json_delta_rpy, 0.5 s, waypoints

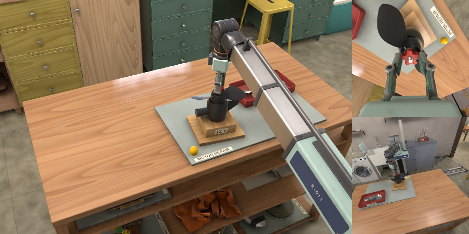R 813 -31 222, 0 0 -100, -71 71 0, 37. Base. Camera -148 598 1044, 69 -32 -65, -42 -91 1

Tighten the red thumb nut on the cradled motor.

{"arm": {"position": {"x": 0.0, "y": 0.0, "z": -1.0}, "rotation": {"roll": 0.4, "pitch": 0.3, "yaw": -37.6}, "grip": 0.00}}
